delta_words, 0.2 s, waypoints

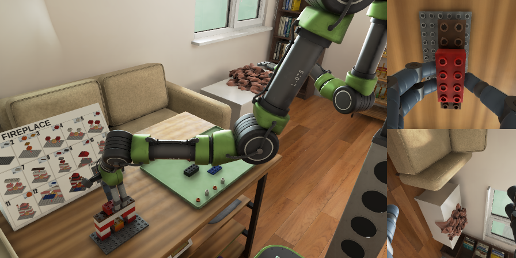R 384 482 1389, -45 50 74, -33 -86 38, 126, tips 0 -75 146, 12 74 147, -12 74 147. L -215 641 653, 2 100 -5, -67 5 74, 25, tips 0 20 144, 12 -23 146, -12 -21 145. Base. Camera 751, 2 50 87, 100 -4 0

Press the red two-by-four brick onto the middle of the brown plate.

R left 1 tipaway 0t500500500i500500500m500500500 L right 3 down 14 tipaway 0 close 15t500478491i500522492m500520493 B500500500
